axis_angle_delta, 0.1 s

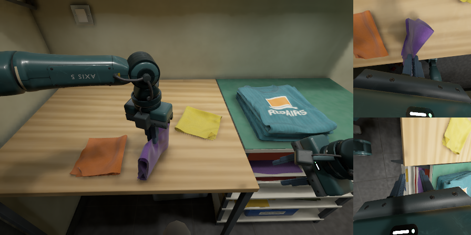R 359 -267 915, 39 25 -89, 87 21 44, 38. L 456 68 934, 0 -1 -100, -33 -94 1, 4. Base. Head 0 40. Camera 114 0 1298, 77 0 -64, 0 -100 0

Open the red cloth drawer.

right position: 0.0 0.0 0.0; rotation: -0.37 0.87 -0.32 0.1
left position: 0.0 -0.1 1.3; rotation: -0.13 -0.07 -0.99 8.0; gripper: 0.2
head: -0.1 -0.1
